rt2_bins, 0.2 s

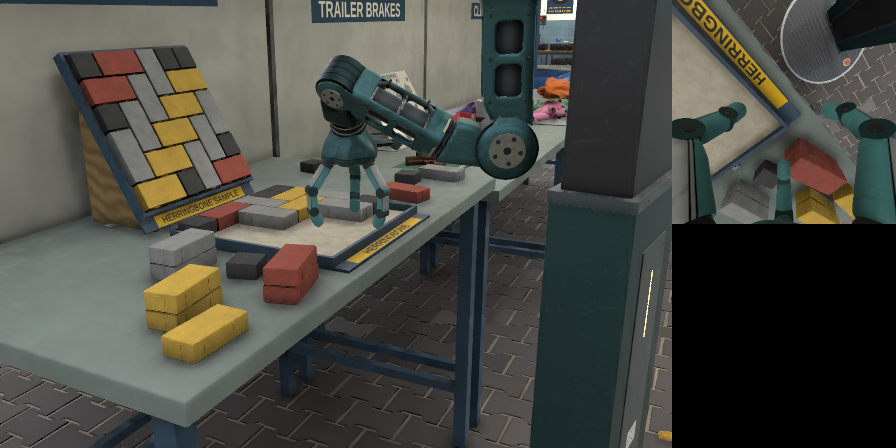R 298 49 96, 1 -1 -100, -49 87 -1, 98, tips 0 -58 152, 50 29 152, -50 29 152. Base. Camera -366 916 414, 60 -75 -29, -78 -62 -2

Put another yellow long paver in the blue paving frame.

0 130 128 127 128 129 128 86 128 128 128 128 128 128 128 128 128 111 128 136
